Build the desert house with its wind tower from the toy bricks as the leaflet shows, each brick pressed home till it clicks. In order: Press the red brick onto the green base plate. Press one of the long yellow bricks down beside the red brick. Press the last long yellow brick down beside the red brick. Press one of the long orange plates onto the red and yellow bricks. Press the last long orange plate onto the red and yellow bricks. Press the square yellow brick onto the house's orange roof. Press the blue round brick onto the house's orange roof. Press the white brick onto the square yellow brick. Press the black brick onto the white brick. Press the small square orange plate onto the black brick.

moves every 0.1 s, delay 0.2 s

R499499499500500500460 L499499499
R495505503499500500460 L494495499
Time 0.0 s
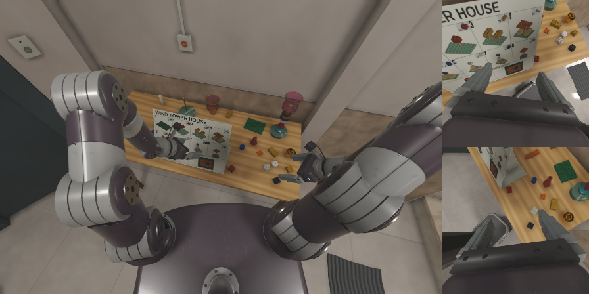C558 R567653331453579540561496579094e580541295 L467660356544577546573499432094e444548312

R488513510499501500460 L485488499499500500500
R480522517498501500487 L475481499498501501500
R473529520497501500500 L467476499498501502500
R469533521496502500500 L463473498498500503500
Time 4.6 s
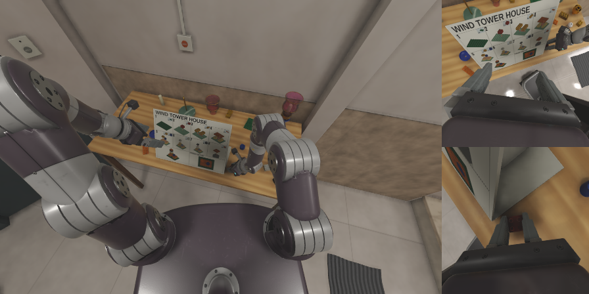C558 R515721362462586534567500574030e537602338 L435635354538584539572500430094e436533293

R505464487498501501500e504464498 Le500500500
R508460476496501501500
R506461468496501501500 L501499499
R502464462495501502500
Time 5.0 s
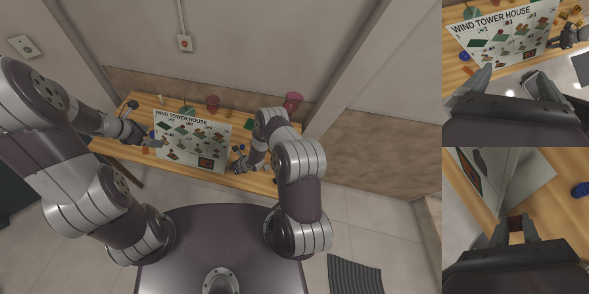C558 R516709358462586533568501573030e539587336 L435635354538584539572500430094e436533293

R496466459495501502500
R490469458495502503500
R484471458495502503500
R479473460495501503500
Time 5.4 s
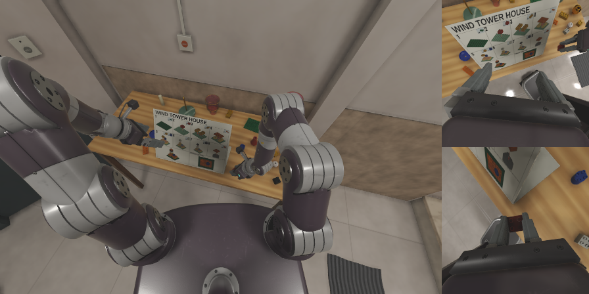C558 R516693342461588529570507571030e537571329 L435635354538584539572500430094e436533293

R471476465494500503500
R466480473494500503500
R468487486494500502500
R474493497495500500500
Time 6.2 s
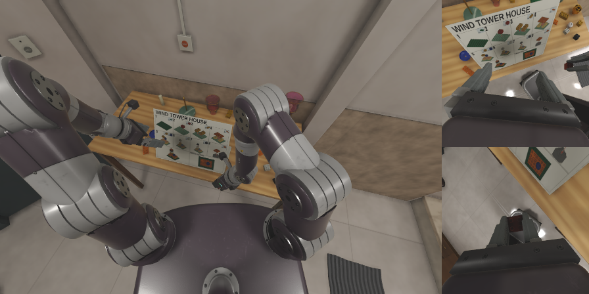C558 R496680325459589518571519568030e520559315 L436635354538584539572500430094e436533293

hold
B502502495
B506506485
B510510475
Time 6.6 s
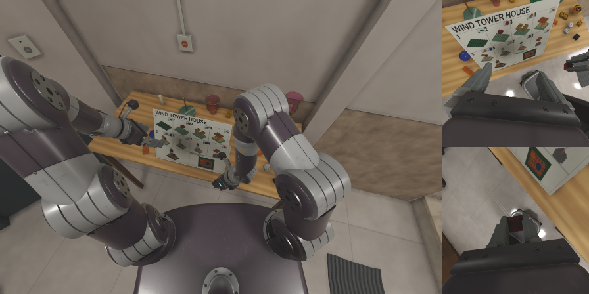C558 R496680325459589518571519568030e520559316 L435635354538584539572500430094e436533294

R499500501 B514514465
B518518456
B522521448
B525523441
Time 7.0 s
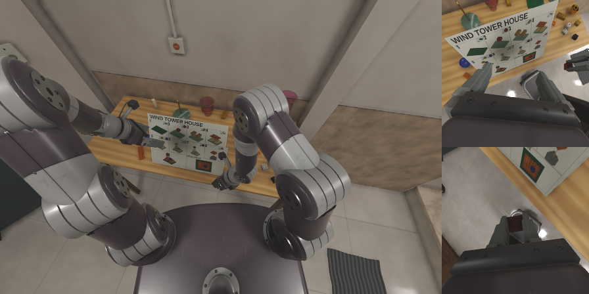C557 R496679325458589518571519568030e519559317 L435634354538584539572500430094e435533296

B527525434
B529527429
B531529424
B532530422
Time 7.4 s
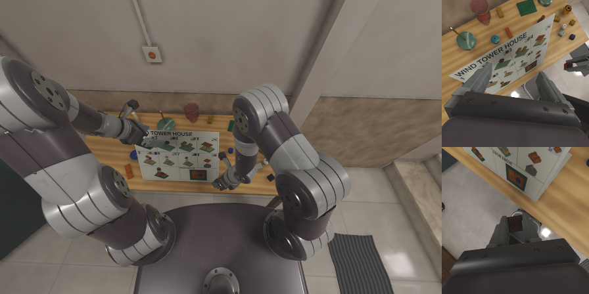C558 R496679325459589518571519568030e520559317 L435635354538584539572500430094e435533297

B533530423
B533530422
B532529424
B530527427
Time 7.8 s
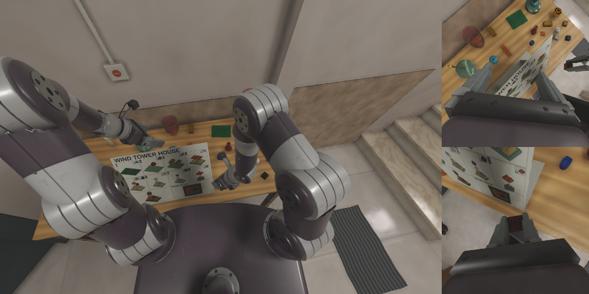C557 R496679325459589518571519568030e520559317 L436635354538584539572500430094e436533297

B528526432
B525524438
B523521445
B520518453
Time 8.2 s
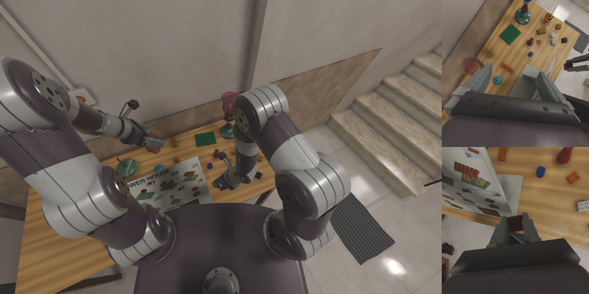C558 R496680325459589518571519568030e520559316 L436635354538584539572500430094e436533296

B515516462
B511512471
B507507482
B504503492
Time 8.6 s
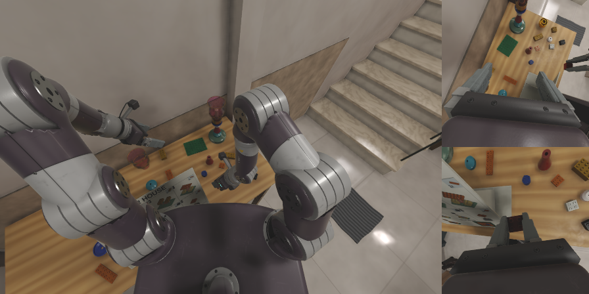C558 R496680324459589518571519568030e520559315 L436635354538584539572499430094e436533293

hold
hold
hold
hold
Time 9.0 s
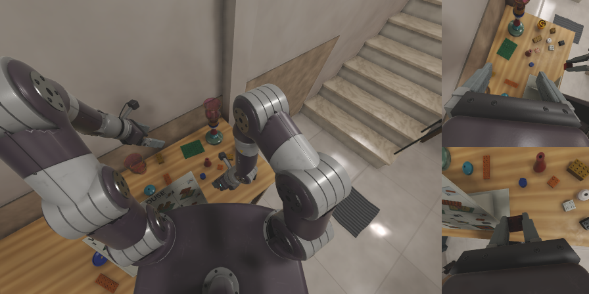C558 R496680325459589518571519568030e520559315 L436635354538584539572500430094e436533293

R495503510500501499500
R489507522501502498500
R483511531501502498500
R480512538502503498500
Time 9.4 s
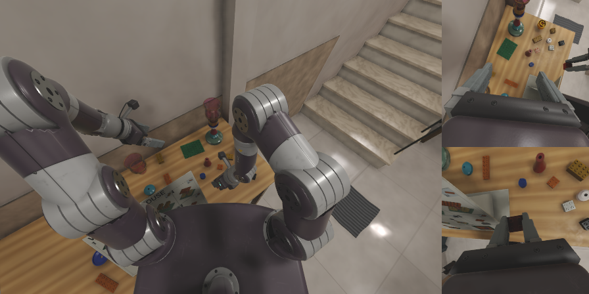C558 R494681328460590518572519567030e518560317 L435635354538584539572500430094e436533294

R478513541503503497500
R477512542503504496500
R477512541503504496500
R477513541503504496500
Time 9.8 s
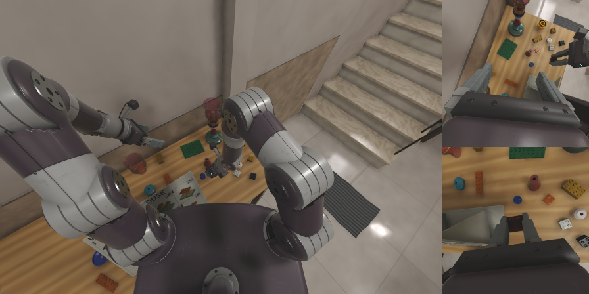C558 R485687345464591522575514565030e512567321 L435635354538584539572500430094e436533293

R477514541503505495500
R477514541503505494500
R477514541504505494500
R477514542504505494500e484533508 Le500501501
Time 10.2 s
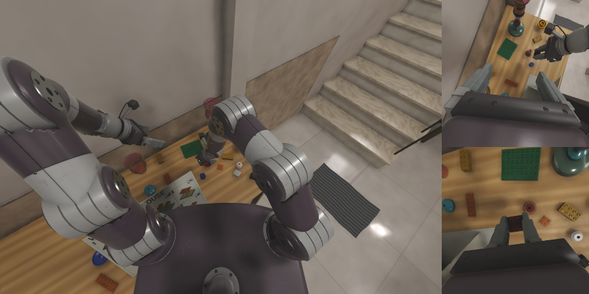C558 R475694363473592527580506559030e505578326 L435635354538584539572500430094e436533293

R478514543504506493500e482536510
R479517543505507492500
R480521539506508492500
R483524532506507492500
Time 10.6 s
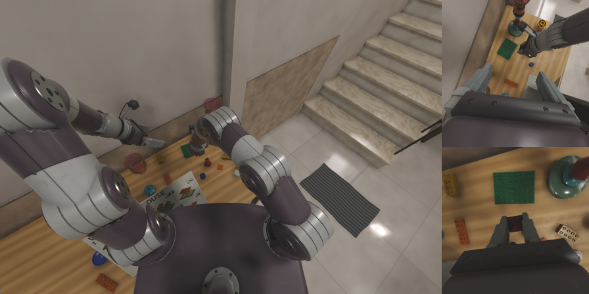C558 R464701381486593533585494552030e498595329 L436635354538584539572500430094e436533293

R490523519504505495500
R497520506
R500512501
R501505499
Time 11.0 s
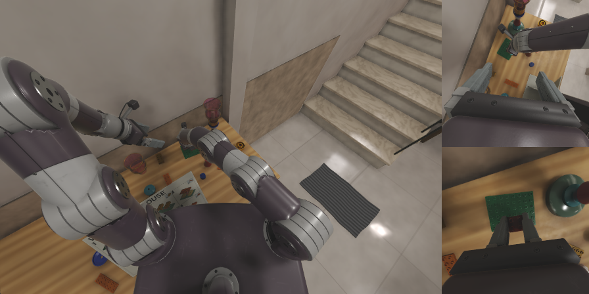C558 R459712393498592538588483544030e496618328 L436635354538584539572500430094e437533293

hold
hold
hold
hold
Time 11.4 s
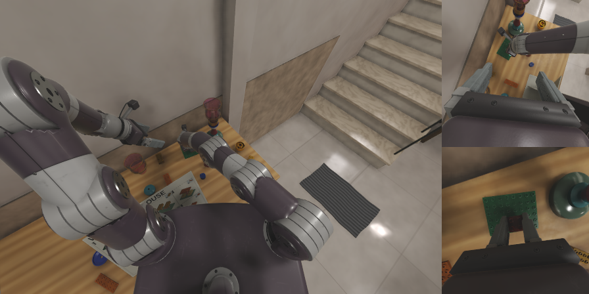C558 R458714393498592539588483544030e496619328 L436635354538584539572500430094e436533293

hold
R502498499
hold
hold
hold
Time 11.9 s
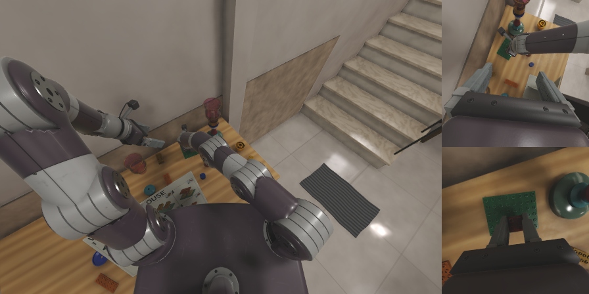C558 R459714393498592539588483544030e496619328 L436635354538584539572500430094e436533293

R496503501500501500500
R492506502500502500500
R494506501
R499504500
R502503499501500500500
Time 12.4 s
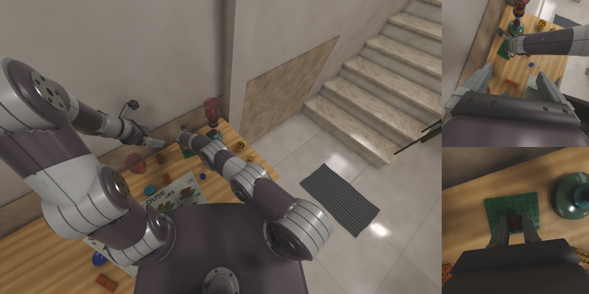C558 R456716393499592538589483542030e496629326 L436635354538584539572500430094e436533293

R503502498
R504502497
R504501498501500501500
R505501499503500506500
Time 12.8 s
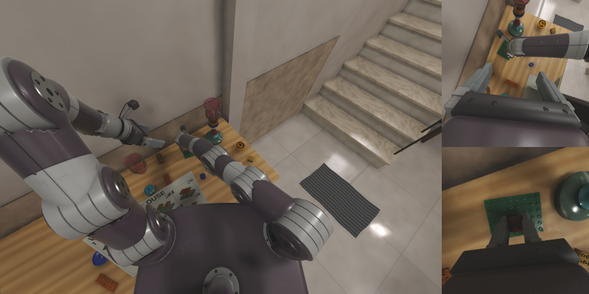C558 R456718393499592539589483542030e496630325 L436635354538584539572500430094e436533293

R505501498504500512500
R503502497505500514500
R502503497504500514500
R501507497501500508500
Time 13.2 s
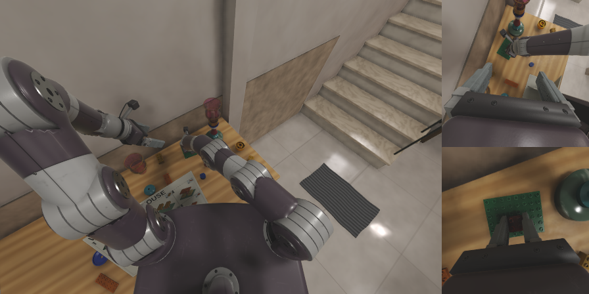C558 R458719394488589544591492541030e498620328 L436635354538584539572500430094e436533293

R501512497
R502512498
hold
R503508497
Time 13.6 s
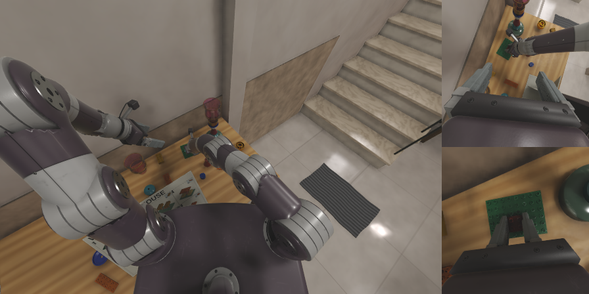C557 R457719394479586547591500541030e499620329 L435635354538584539572500430094e435533294

R503503497
R503502498
R502501498
hold
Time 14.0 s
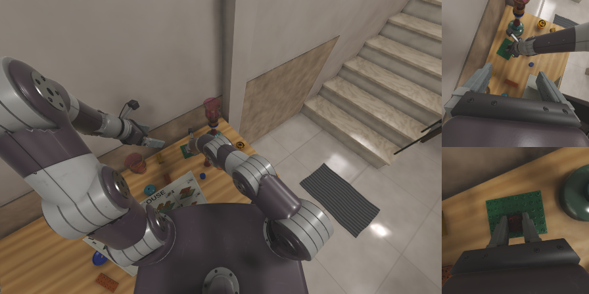C558 R457719394479586547591500541030e499619328 L435635354538584539572500430094e436533293

hold
R502501498500500500518
hold
hold
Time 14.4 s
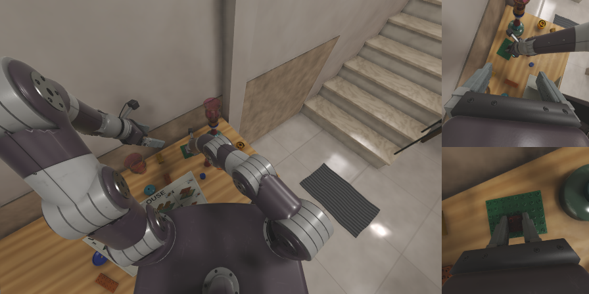C558 R457719393479586547591500541030e499619328 L436635354538584539572500430094e436533293

hold
hold
hold
R501486499 L500504504499496501460
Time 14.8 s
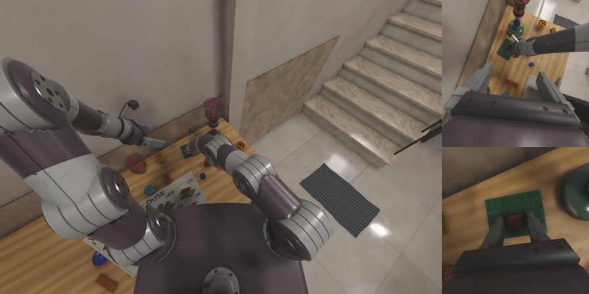C558 R457720393479586546591500541048e499619328 L436635354538584539572500430094e436533293

R502471500500501500500 L498510510498491502460
R506458501499503500500 L497516515497487503460
R512452501498506500500 L496520517497485504488
R518449500498509500500 L495522517498484504500
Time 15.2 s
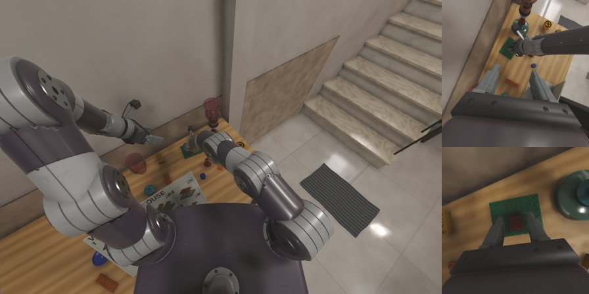C558 R458709394480586546592500540048e500608329 L434639358531586541580499439054e436535297

R523449500498510499500 L495523517498483505500
R525451499498510499500 L496524516499482505500
R527453499499510499500 L496525515500483505500
R529452499499510499500 L495528512500483505500
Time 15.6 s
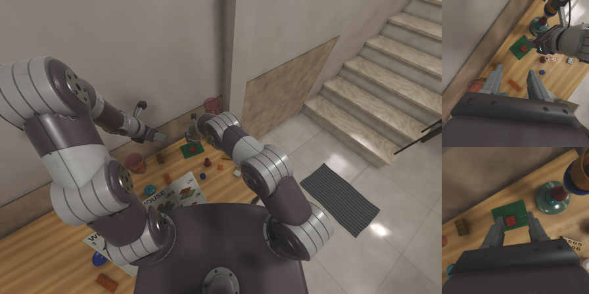C558 R467688394486587547596501527048e503587327 L432650366515589543592503461052e437540306

R530454499499510499500 L494529511500483505500
R530454499500511499500 L494532509501483505500
R531456499500511498500 L494534507502483505500
R531457501500510498500 L493536505503483504500
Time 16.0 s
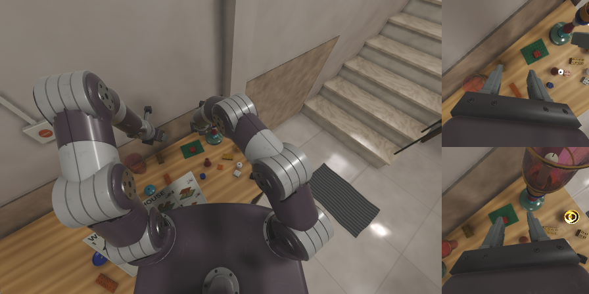C558 R479668394494588548599501512048e510569323 L429664372498589545598510485052e440553311

R531458503500510498500 L492537505504484503500
R527464505501509499500 L492533504504487502500
R521472507501507499500 L491526503504489501500
R518477507501506499500 L491523503504491501500
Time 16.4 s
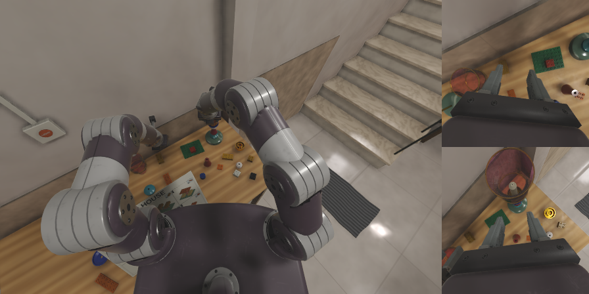C558 R491650396502587549600499497048e517557320 L425680375483587546599514509052e444576306

R518477507501506499500 L491523504505491500500
R523472510502507499500 L487530506506489499500
R530464515503508500500 L482538508507487497500
R533462518503509500500e509492499 L478540510508487496500e489544511
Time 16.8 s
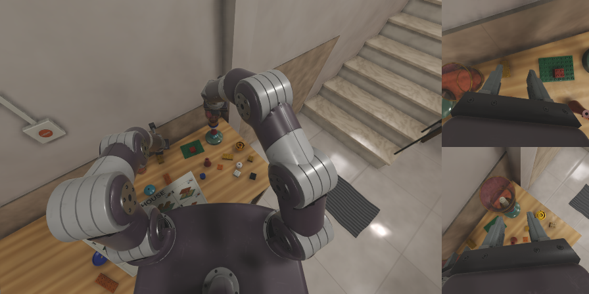C558 R500639400508586550599498488048e522552318 L420693377477585547596512525052e443588309

R532462518503509500500e514491501 L476538510507488495500e487544508
R527469514502507500500e511493501 L478530507506490495500e489537504
R520476509502505500500e508495502 L483521504504493496500e491527502
R511487503501503499500e503499502 L491510501502496498500e495515501
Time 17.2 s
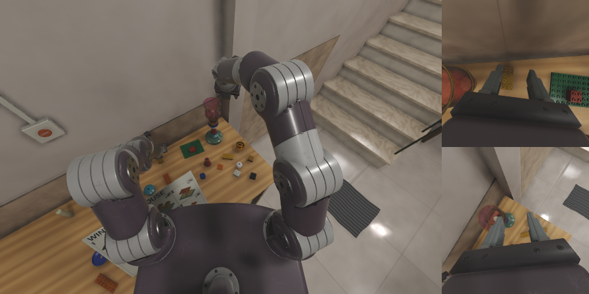C558 R513623407513584552597500476048e528546317 L410709381474583550591503542052e438605312

R505495500e500501502 L497502500e499506500
Re500502502 Le500502500
hold
hold
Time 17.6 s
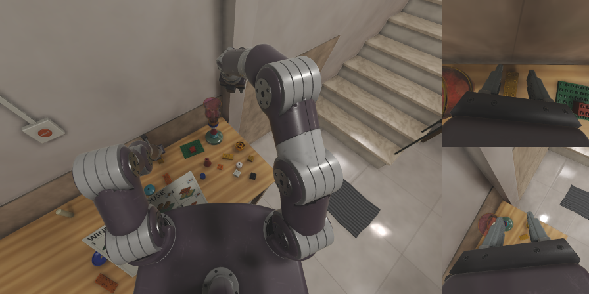C558 R516620409515584552596499473048e529546317 L408712382474582551589500545052e437609312

hold
Re500500501 L501507496501499500500e500506500
Re500499501 L500514493e500512500
Re500499501 L500516494e499514501
L501515497
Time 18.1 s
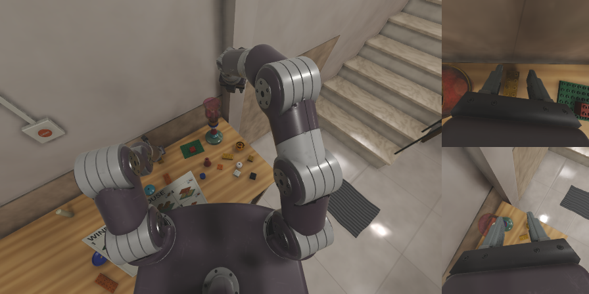C558 R516620409515584552596499473048e529546317 L408715381474582551589500546052e436612312

L501509499
L501503499
hold
hold
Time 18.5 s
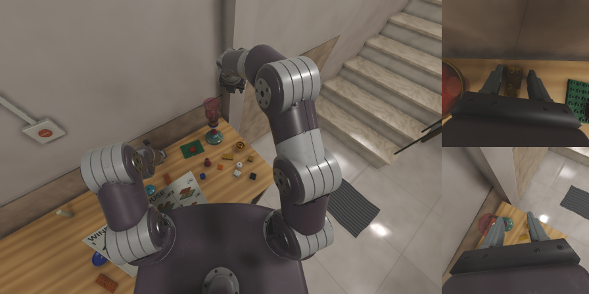C558 R516621409515584552596499473048e529546317 L408720380473582551589500546052e436616312

hold
L500499499500499500500
hold
L501499499
L501499499500500500466
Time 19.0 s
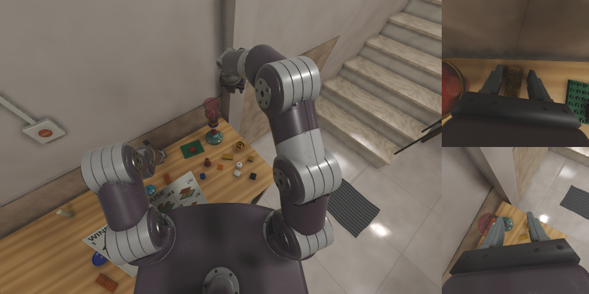C558 R516621409515584552596499473048e529546317 L408720380473582551588500547052e436616313

hold
hold
hold
hold
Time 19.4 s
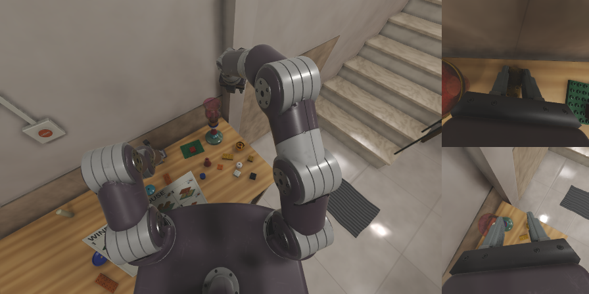C558 R516621409515584552596499473048e529546317 L408720380473582551588500547030e436616313

hold
L501486500
L503474500
L517472499
L532475499499501499500
L542482505497501497500
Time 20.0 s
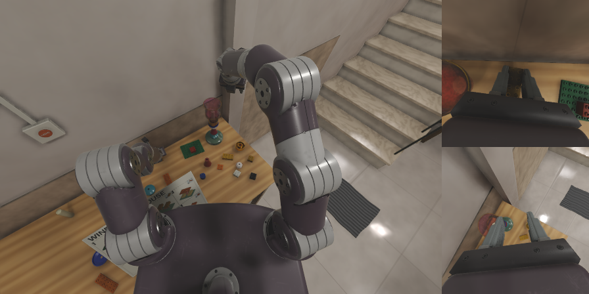C558 R516621409516584552596499473048e529546317 L411712380473582551588500547030e438607313

L547490512496501494500
L548495518497502492500
L546498522497503491500
L542503526497504490500
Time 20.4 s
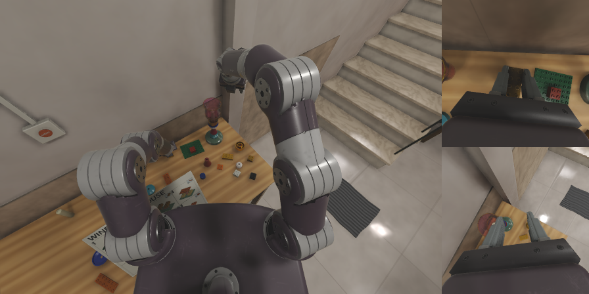C558 R516621409515584552596499473048e529546317 L429707385480586548589495546030e446598321

L535509527498504489500
L521514518499503491500
L508516508
L502511502
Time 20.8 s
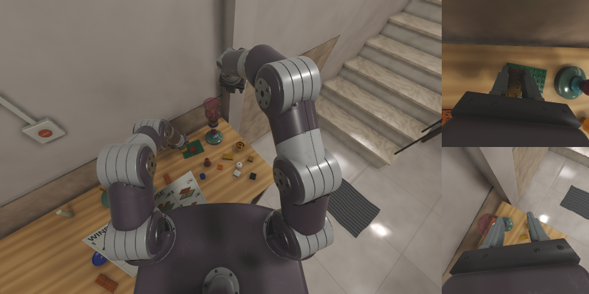C558 R516621408515584552596499473048e529546317 L444711395494589545589485542030e449601331

L501505500
hold
hold
hold
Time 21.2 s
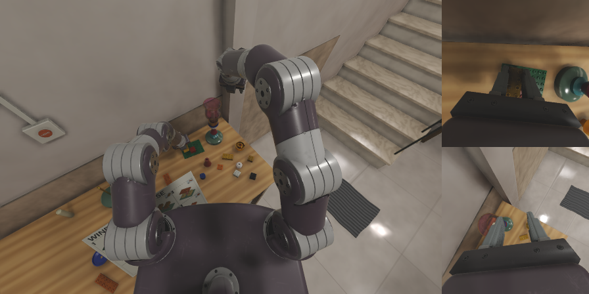C558 R516621408515584552596499473048e529546317 L444714396495589545589484542030e449605332

L501501497500500499500
L502503495499499499500
L501503496
L501503497
L501503498
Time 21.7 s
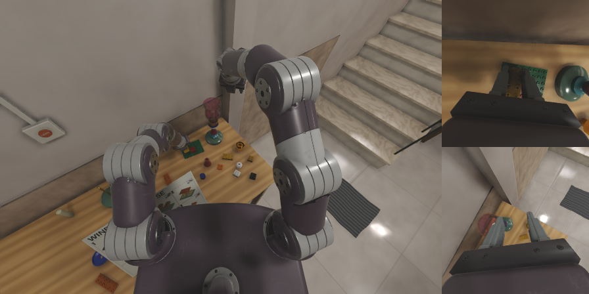C558 R516621408515584552596499473048e529546317 L445715396496590544589483542030e449606332

L501502498
L503501498
L504502498
L504502498503500506500
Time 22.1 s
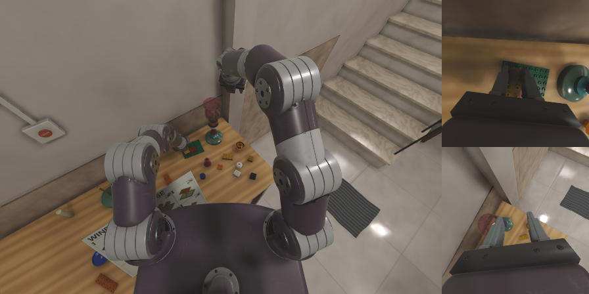C558 R516621408515584552596499473048e529546317 L445717395496590544589483543030e450607331

L503501498505500512500
L503502498505500514500e518506501
L502504498504499514500
L501508498
